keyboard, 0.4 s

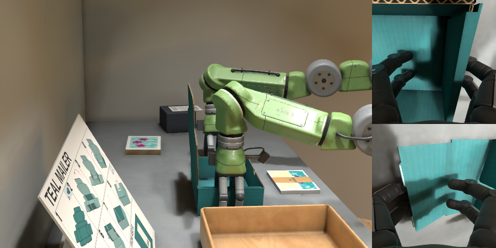R 94 510 1444, 1 96 -29, 6 -29 -96, 40, tips 19 -28 130, 18 28 130, -18 28 130, -18 -28 130. L 107 502 1141, -1 100 3, 4 3 -100, 69, tips 18 43 145, 18 -42 145, -18 -43 145, -18 43 145. Base. Camera 517, 0 26 97, 100 -2 0

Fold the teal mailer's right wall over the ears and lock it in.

R> d1 r10 s27 k3 l1 x1 L> z17 index 0 -2 0
